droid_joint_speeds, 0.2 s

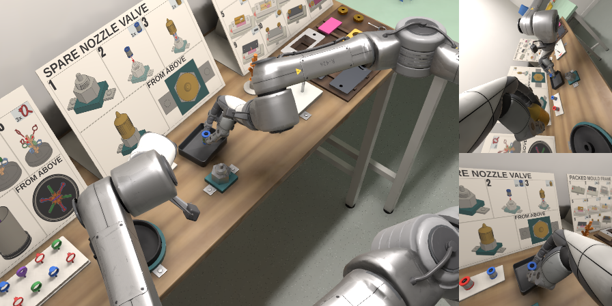R joints 87 7 -69 74 -142 76 -60, 639 270 929, 19 50 -84, 93 -36 0, 4, tips 16 35 134, 17 65 136, 7 47 71, -10 45 63. L joints 116 121 -118 112 -65 39 127, 504 474 1067, 37 21 -91, -67 74 -10, 28, tips 15 -28 134, 26 -72 135, 7 -73 135, -11 -47 60. Torso joints 657. Camera -91 665 1887, 53 -33 -78, -53 -85 0

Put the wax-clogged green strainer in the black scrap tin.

[0.20, -0.09, -0.27, -0.41, 0.17, -0.15, 0.27, 1.00, 0.000, 0.000, 0.000, 0.000, 0.000, 0.000, 0.000, 0.003, -0.005, 0.000, 0.001, -0.007, 0.01, 0.01, 0.03, 0.00, 0.00, 0.04, 0.02, 0.87, 0.000, 0.000, 0.000, 0.000, 0.000, 0.000, 0.000, 0.000, 0.000, 0.000, 0.000, 0.000, -0.013]
